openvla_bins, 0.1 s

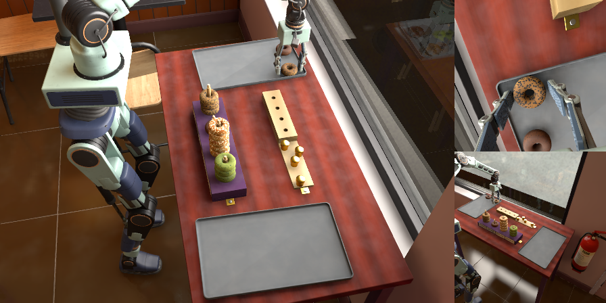R 222 -302 1671, 0 64 77, -98 17 -14, 70. Base. Camera 1113, -1 -64 -76

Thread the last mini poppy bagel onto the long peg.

128 128 128 128 128 128 93 128 128 128
